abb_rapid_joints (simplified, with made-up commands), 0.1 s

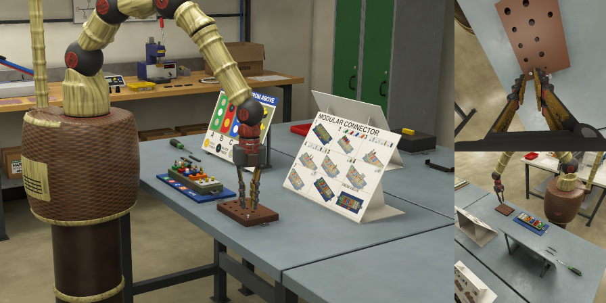R joints 76 38 36 71 0 36 46, 182 -622 74, 0 1 -100, 84 -54 -1, 17. Torso joints 411. Base. Camera -1179 -1857 725, 69 67 -26, 70 -72 0
MoveAbsJ [76.3,38.4,35.6,70.8,0.2,35.6,46.1], v10, fine, tool0;
g_MoveTo 17.5;
Set_torso [410.5];
Set_base [0.0,0.0,0.0];

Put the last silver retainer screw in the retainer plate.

MoveAbsJ [76.4,38.9,35.3,70.2,-0.6,35.8,47.4], v60, fine, tool0;
